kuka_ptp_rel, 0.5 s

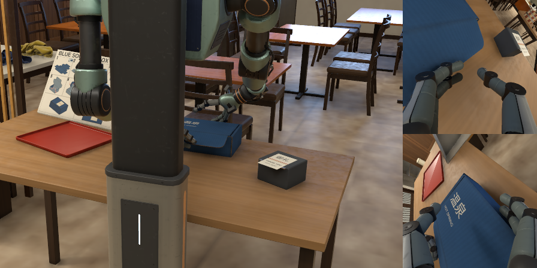R joints 39 -7 29 52 -71 34, 579 29 104, 2 81 -58, 67 -45 -60, 101, tips 0 -59 146, 12 58 147, -12 60 147. L joints -17 -4 95 55 -69 34, 363 27 75, 25 -80 -55, -68 -55 49, 23, tips 0 21 146, 12 -18 147, -12 -20 146. Torso joints 866. Base. Camera -1302 -469 715, 91 25 -33, 27 -96 3

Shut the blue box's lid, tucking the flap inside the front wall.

R: PTP_REL {A1 -0.31, A2 -0.01, A3 0.59, A4 -0.10, A5 -0.18, A6 0.21}
R: GRIP(99.4)
R: SET_middle({middle_x 0.0, middle_y -1.1, middle_z -0.7})
L: PTP_REL {A1 0.27, A2 0.65, A3 -2.20, A4 3.03, A5 2.69, A6 -18.02}
L: GRIP(26.9)
L: SET_index({index_x 0.0, index_y -2.0, index_z -0.2})
L: SET_middle({middle_x 0.0, middle_y 0.3, middle_z 1.0})
